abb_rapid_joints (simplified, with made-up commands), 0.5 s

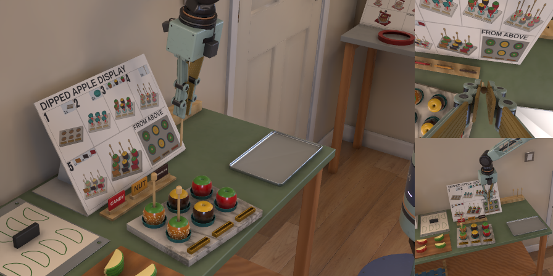R joints -19 32 93 -10 50 55, 823 232 213, 14 -9 -99, -50 -87 1, 12. Torso joints 39. Base. Camera 687 1727 918, 4 -88 -47, -100 -6 3
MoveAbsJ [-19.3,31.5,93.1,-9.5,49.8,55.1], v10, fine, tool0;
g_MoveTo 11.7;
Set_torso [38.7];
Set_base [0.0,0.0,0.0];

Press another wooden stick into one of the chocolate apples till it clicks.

MoveAbsJ [-27.2,35.5,86.7,-9.0,53.8,62.2], v300, fine, tool0;
g_MoveTo 0.0;
Set_base [-0.1,0.0,0.0];
